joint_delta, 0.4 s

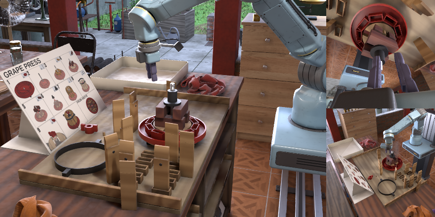R joints -47 42 -48 90 5 81 -71, 565 150 238, -9 -8 -99, 66 -75 0, 23. Torso joints 582. Base. Camera 167 1302 621, 28 -88 -37, -95 -30 0

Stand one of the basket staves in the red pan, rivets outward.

R585624535306526567514500
